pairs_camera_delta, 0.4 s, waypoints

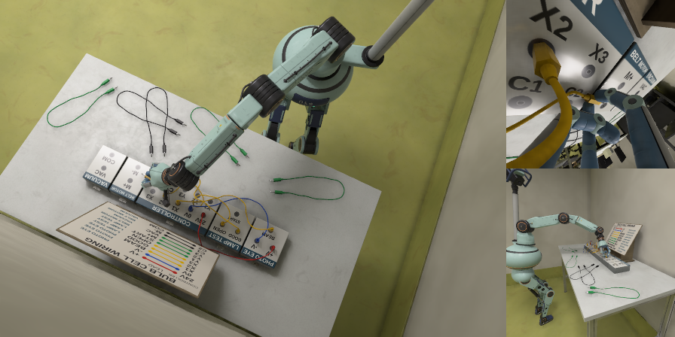R -366 32 1498, -61 3 80, -72 -46 -53, 18, tips 0 28 101, 15 7 145, -7 0 141. Base. Camera 1531, 11 -30 -95

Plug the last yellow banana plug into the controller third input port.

position x=+1 y=-7 z=-23 rotation rx=+0.0 ry=+0.2 rz=+0.0 grip=-15 thumb thumb_x=+0 thumb_y=+0 thumb_z=+1 index index_x=-10 index_y=-5 index_z=-5 middle middle_x=+8 middle_y=+3 middle_z=-3 | base forward=+0 left=+0 turn_left=+0.0
